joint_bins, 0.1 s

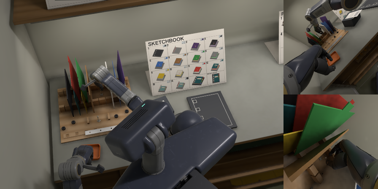R joints 9 60 -20 40 0 -64 11, 732 -276 76, -3 -18 -98, 99 -16 0, 7, tips 15 30 125, 16 62 125, 6 43 74, -10 40 66, -22 39 60. L joints 36 18 -55 127 33 -92 -11, 380 43 139, 8 -11 -99, -65 75 -14, 8, tips 15 -31 124, 15 -62 125, 6 -44 74, -10 -40 66, -22 -39 60. Torso joints 569. Base. Camera -309 316 1422, 48 -41 -77, -68 -73 -4

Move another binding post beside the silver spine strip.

128 128 128 127 128 129 128 21 128 128 128 128 128 128 128 128 128 128 128 128 128 128 128 128 128 128 128 128 128 128 21 128 128 128 128 128 128 128 128 128 128 128 128 128 128 128 128 128 128 128
